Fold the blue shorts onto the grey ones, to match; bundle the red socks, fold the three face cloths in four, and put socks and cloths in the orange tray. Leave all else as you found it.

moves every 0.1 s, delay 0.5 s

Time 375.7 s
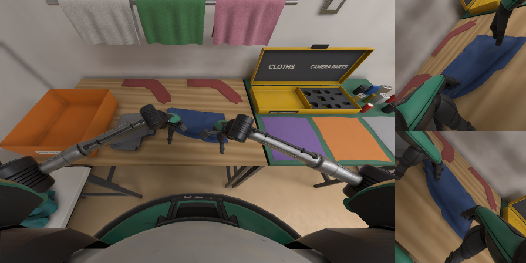C557 R525625320502599489484511598096t515488623i521604625m504607625r487607621l472604602e603578260 L476631333496599491465490407096t515512623i521395624m504394625r487393622l472396602e400576265 E500554

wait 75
R501500506500499500500 L500499501500501500500
R502500512499499500500 L501499502499501500500
R502500515499499500500 L501498503499501500500
R502501516499498500500 L501498504499502500500
R503501516499498500500 L501499503
R503501515499498500500 L502499503
R502502514 L502499502500501500500
R501503512500499500500 L501499502499501500500
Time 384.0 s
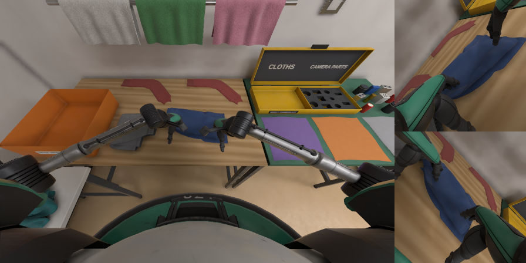C557 R525625324502599488483512598096t515488623i521604625m504607625r487607621l472604602e602578261 L476630334496599490464489408096t515512623i521395624m504394625r487393622l472396602e400576266 E500554

R501504508 L501499502499501500500
R501504505500499500500 L501500501
R501507502 L501502500
R500510500 L502504499
R500512499 L502506499
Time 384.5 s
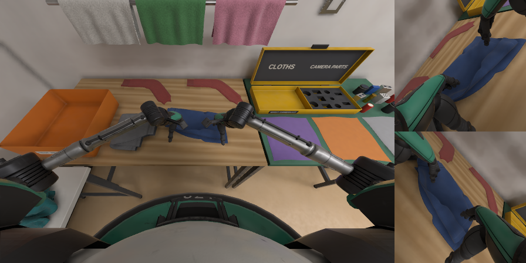C557 R526626332503599487480513597096t515488623i521604625m504607625r487607621l472604602e600577265 L477630335495599489461488409096t515512623i521395624m504394625r487393622l472396602e401576267 E500554

R500512499 L501508498
R500510499 L501506498
R500507497 L501504497
R499503493501500500500 L500502495
R499501489 L498501492501500500500
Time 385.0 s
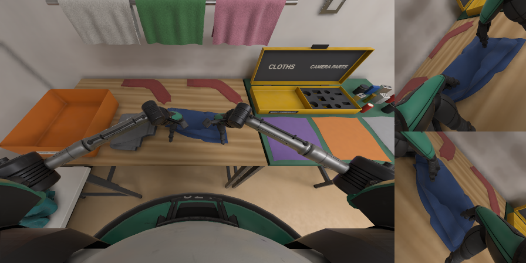C557 R527631333503599487479514597096t515488623i521604625m504607625r487607621l472604602e599578264 L478632335495599488461487409096t515512623i521395624m504394625r487393622l472396602e402576267 E500554

R498500485502500500500 L498500489
R498501483 L498500488501500499500
R498501483502500500500e507498493 L498500488
R499501483 L498500488
R498500484502500501500 L498500489501500500500
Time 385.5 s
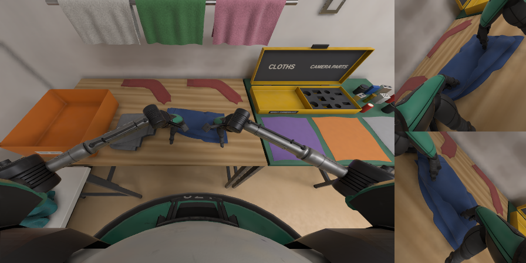C557 R526634330503599488479513597096t515488623i521604625m504607625r487607621l472604602e600579262 L478634333495599489461488409096t515512623i521395624m504394625r487393622l472396602e401577265 E500554

R498500485 L498500490
R498500485502500501500 L498500490
R499500486 L497500491501500500500
R499500486501500500500 L498499491
R499500486502500500500 L498499490
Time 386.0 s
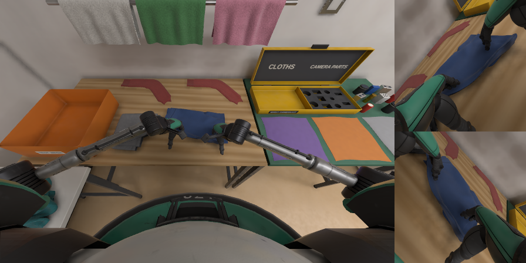C557 R525634322502600491479509597096t515488623i521604625m504607625r487607621l472604602e603579258 L477634327496599491461490408096t515512623i521395624m504394625r487393622l472396602e398576261 E500554

R498499486 L498498491501500499500
R498499487501500500500 L497498491
R499499488501500500500 L498497492
R499498488502500501500 L498497493
R499498488 L498497493501500500500
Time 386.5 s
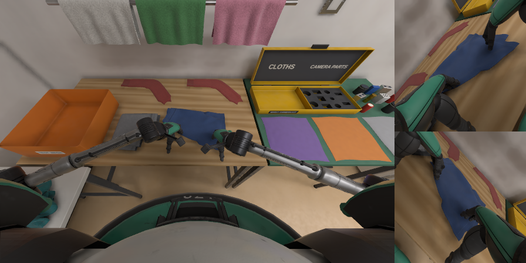C557 R525635314501600495479506598096t515488623i521604625m504607625r487607621l472604602e605579253 L475634322497600492461491408096t515512623i521395624m504394625r487393622l472396602e395575258 E500554

R499499488501500500500 L498497493
R499499490501500500500 L498497494
R499498490501500500500 L498497495
R500499490501500500500 L498496496500500499500
R500499491501500500500 L499496496
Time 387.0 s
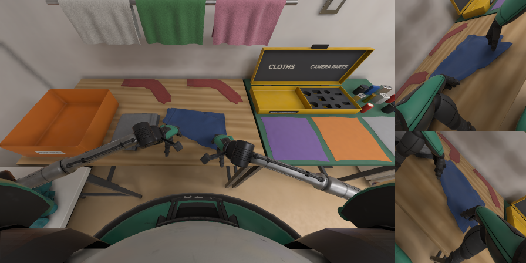C557 R524634308500600497479503598096t515488623i521604625m504607625r487607621l472604602e607579249 L474632318497600493461493408096t515512623i521395624m504394625r487393622l472396602e392574255 E500554

R499499492501500500500 L499497496501500500500
R499499493501500500500 L499497497
L499498498
R500499499
hold
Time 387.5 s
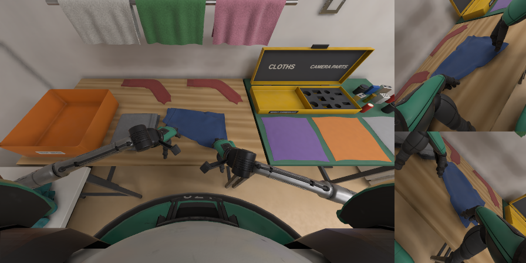C557 R523633303500600500479500598096t515488623i521604625m504607625r487607621l472604602e608578246 L473631316498600494461494408096t515512623i521395624m504394625r487393622l472396602e390572253 E500554

hold
hold
hold
hold
hold
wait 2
